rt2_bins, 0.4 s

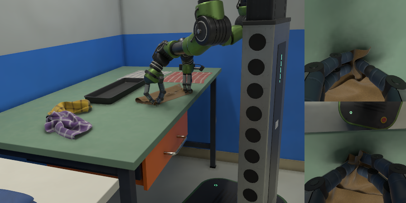R 284 -76 818, 0 1 -100, -29 96 1, 4, tips 0 -9 145, 12 15 147, -12 9 148. L 323 171 818, 0 0 -100, 55 84 -1, 5, tips 0 9 146, 12 -12 147, -12 -13 147. Base. Camera -454 1241 1204, 57 -77 -28, -81 -58 -5

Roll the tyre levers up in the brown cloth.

0 128 128 128 128 128 128 255 128 133 128 128 131 128 128 130 128 128 128 128 128 128 128 255 128 123 128 128 132 129 128 126 128 128 128 128
